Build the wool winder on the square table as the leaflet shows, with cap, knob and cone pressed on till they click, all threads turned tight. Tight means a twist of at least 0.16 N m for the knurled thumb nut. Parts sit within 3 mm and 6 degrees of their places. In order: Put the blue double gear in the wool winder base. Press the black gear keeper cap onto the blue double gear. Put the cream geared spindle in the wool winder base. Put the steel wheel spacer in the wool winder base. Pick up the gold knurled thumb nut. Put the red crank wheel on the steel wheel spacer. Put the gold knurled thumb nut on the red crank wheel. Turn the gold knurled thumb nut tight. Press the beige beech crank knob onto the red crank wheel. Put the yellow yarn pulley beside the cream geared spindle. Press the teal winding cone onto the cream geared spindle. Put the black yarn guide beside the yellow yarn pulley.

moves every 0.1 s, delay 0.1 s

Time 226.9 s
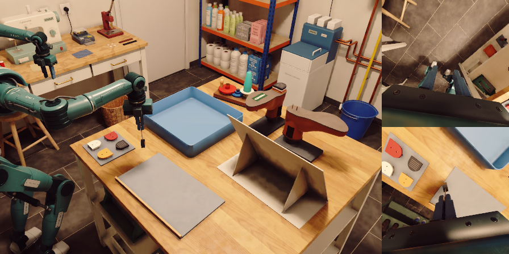C537 R450694510501600501600499503003e393641461 L314704641500600500594501467038e240633643

B534534441
B532533443
B531531447
B529529451
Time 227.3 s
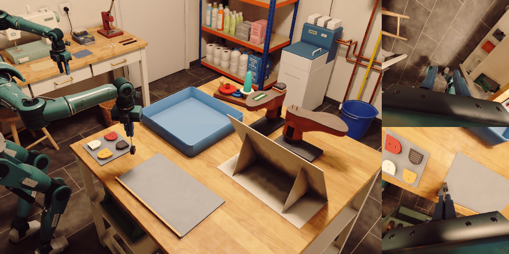C537 R441694500501600501599499485003e376641461 L330704653500600500587501451038e258633668

B526527454
B523525458
B521522464
B518519469
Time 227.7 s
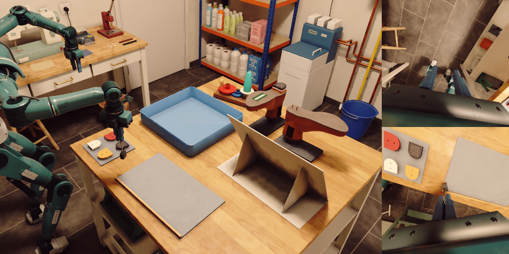C537 R432694493501600500596499471003e362641464 L344704660500600500579501439038e275633686

B514515475
B510511481
B507508487
B504504493
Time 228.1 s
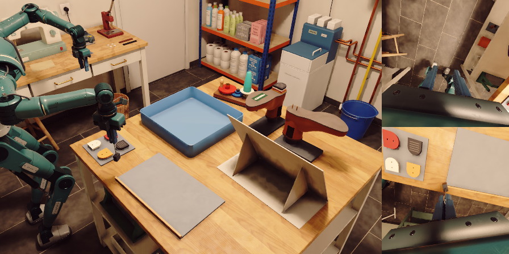C537 R427694490501600500593499464003e355641467 L353704664500600500574500433038e286633695

B503502498
B505501500
B510502499
B517503498
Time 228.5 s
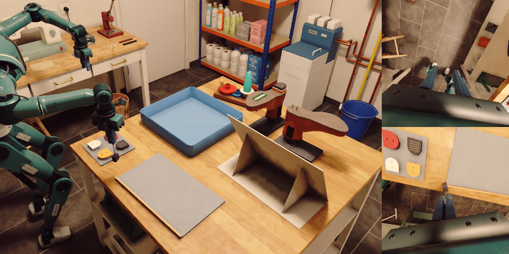C537 R426694490501600500593499463003e354641468 L355703665500600501573500432038e288633697

B523505498
B528506497
B533506497
B538507496
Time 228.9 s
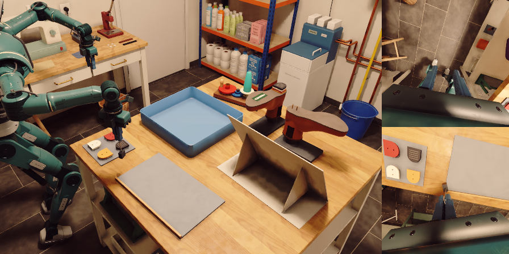C537 R432694495501600500593499462003e360641474 L362704671500600501573500431038e296633703

B543508496
B547509496
B551510495
B555511495
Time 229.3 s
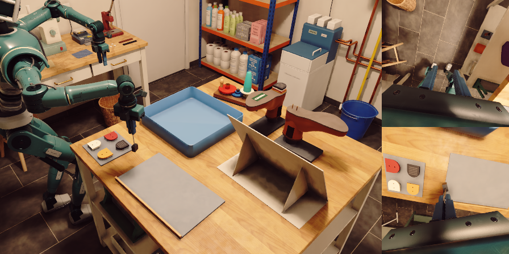C537 R445694507501600500592499461003e373641486 L377703683500600500572500430038e311633716

B558511495
B562512494
B565512494
B567513494
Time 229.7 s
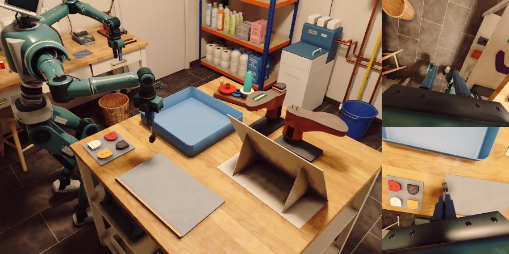C537 R462694522501600500591499459003e390641502 L397703699500600501571500429038e332633733

B568513494
B570513493
B571513493
B572514493
